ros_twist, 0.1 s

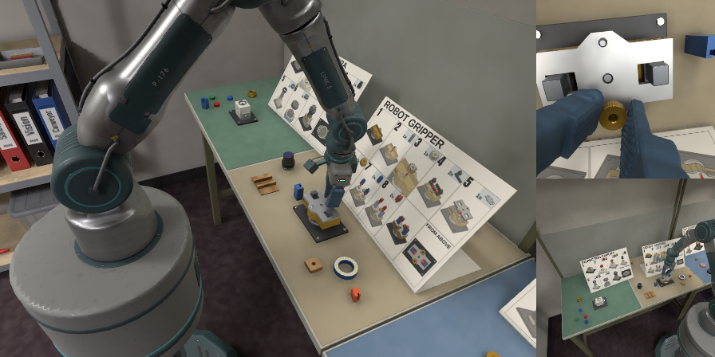R 549 -9 74, 6 13 -99, 41 90 14, 20. Base. Camera 102 -575 706, 33 70 -63, 91 -42 0

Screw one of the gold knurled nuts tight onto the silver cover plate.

twist: {linear: {x: 0.018, y: -0.016, z: -0.001}, angular: {x: 0.00, y: 0.00, z: -2.08}}
gripper: {position: 0.016}
cmd_vel: {linear: {x: 0.000, y: 0.000}, angular: {z: 0.00}}
